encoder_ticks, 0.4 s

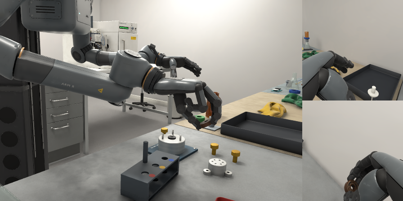R joints -26 46 -12 112 -38 -37 87, 490 -409 171, 48 -19 -86, 80 -32 51, 21, tips 16 29 123, 25 66 124, 6 67 124, -13 42 57. L joints -12 34 -24 117 -1 -21 75, 541 152 216, 43 -64 -64, -90 -29 -32, 96, tips 17 13 122, 29 -106 123, 6 -107 125, -18 -107 121. Torso joints 772. Base. Camera 342 -971 337, 4 98 -21, 100 -3 4
1755,2569,1911,3325,1618,1626,3041,21,16,29,123,25,66,124,6,67,124,-13,42,57,1917,2432,1770,3382,2032,1805,2905,96,17,13,122,29,-106,123,6,-107,125,-18,-107,121,772,0,0,2048

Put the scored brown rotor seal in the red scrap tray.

1850,2729,1924,3249,1988,1549,2951,7,25,78,93,23,38,112,6,41,110,-13,41,58,1917,2432,1770,3380,2032,1806,2905,96,17,13,122,29,-106,124,6,-107,125,-18,-107,121,773,0,0,2048
